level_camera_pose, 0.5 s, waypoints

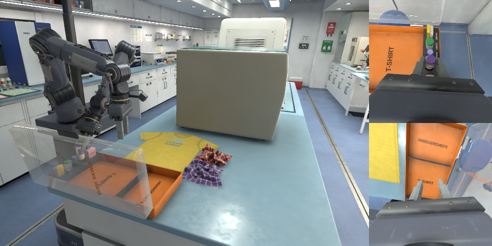R -224 336 797, 0 100 0, -9 0 -100, 40. L -463 466 939, -28 76 -58, -90 0 43, 31. Base. Camera 579, 1 34 94, 100 -2 0
R444584449500600500491500400040 L384617485472576442410500543031 B500500500

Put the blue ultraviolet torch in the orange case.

R444584449500600500496500400040 L384618485472576442410500543027
